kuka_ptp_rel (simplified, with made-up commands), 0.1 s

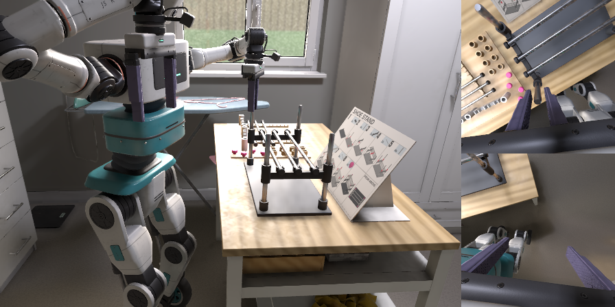R joints 140 70 -96 129 131 -110 66, 260 -279 366, 0 0 -100, 0 -100 0, 128. L joints 101 70 -81 129 106 -103 60, 331 282 253, 0 0 -100, 0 -100 0, 28. Torso joints 389. Base. Camera 679 -930 553, -31 88 -36, 94 34 2

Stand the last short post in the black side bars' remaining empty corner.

L: PTP_REL {A1 0.19, A2 -0.06, A3 0.16, A4 -0.08, A5 0.26, A6 -0.22, A7 0.05}
